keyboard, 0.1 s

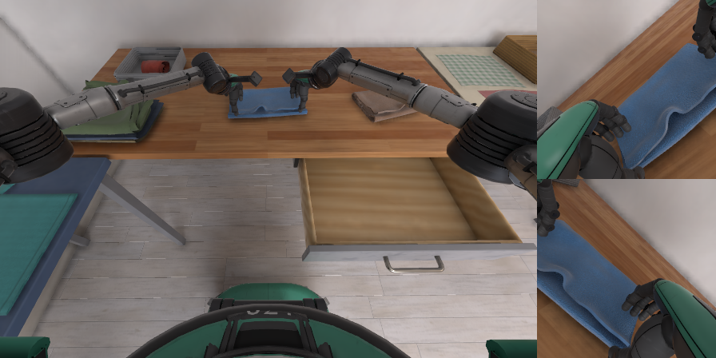R 99 416 588, -6 99 13, -25 -14 96, 50, tips 15 14 124, 21 80 125, 4 80 125, -12 80 122, -27 82 109. L -104 415 569, 3 99 15, -8 15 -99, 50, tips 15 -15 125, 21 -80 125, 4 -79 125, -13 -80 122, -27 -82 109. Base. Head 0 49. Camera 1267, 0 84 55, 100 0 0

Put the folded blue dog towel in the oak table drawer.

R> d1 f4 w1 L> f4 w1
